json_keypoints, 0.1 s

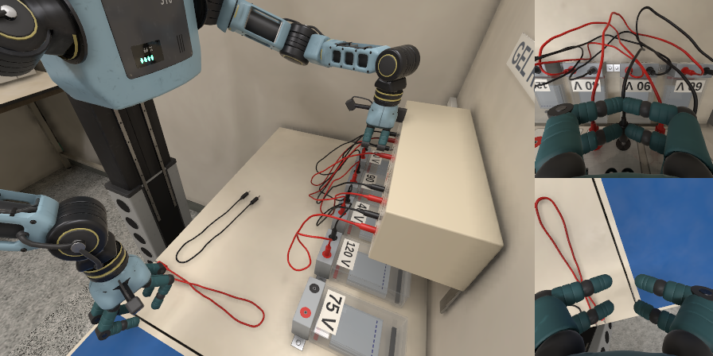R 281 -344 86, 14 0 -99, -30 -95 -4, 23, tips 19 -20 109, 19 20 109, -19 20 109, -19 -20 109. L 569 220 191, -1 0 -100, -1 100 0, 0, tips 19 4 106, 19 -5 107, -19 -9 107, -19 9 107. Base. Camera 591 -441 580, -36 69 -63, 89 45 -2
{"right": {"points": [263.9, -343.4, 204.4, 287.5, -322.9, 86.6, 274.6, -364.2, 84.8], "thumb": [18.6, -20.1, 109.1], "index": [18.6, 19.5, 108.7], "middle": [-18.6, 19.7, 108.8], "ring": [-18.6, -20.0, 108.8]}, "left": {"points": [569.9, 219.3, 311.4, 568.8, 229.5, 191.4, 569.0, 209.5, 191.4], "thumb": [18.6, 3.8, 106.5], "index": [18.6, -5.3, 107.2], "middle": [-18.6, -9.1, 106.9], "ring": [-18.6, 8.9, 106.9]}, "base": [0.0, 0.0, 0.000]}

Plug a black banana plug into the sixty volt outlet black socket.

{"right": {"points": [264.3, -343.2, 204.4, 287.9, -322.6, 86.5, 274.9, -364.2, 84.7], "thumb": [18.6, -20.5, 109.2], "index": [18.6, 20.0, 108.6], "middle": [-18.6, 20.0, 109.0], "ring": [-18.6, -20.3, 109.0]}, "left": {"points": [575.9, 219.5, 311.9, 574.9, 229.6, 191.9, 575.1, 209.6, 191.9], "thumb": [18.6, -10.0, 92.8], "index": [18.6, 15.6, 83.3], "middle": [-18.6, 11.8, 85.6], "ring": [-18.6, -12.0, 85.2]}, "base": [0.1, 0.0, 0.000]}
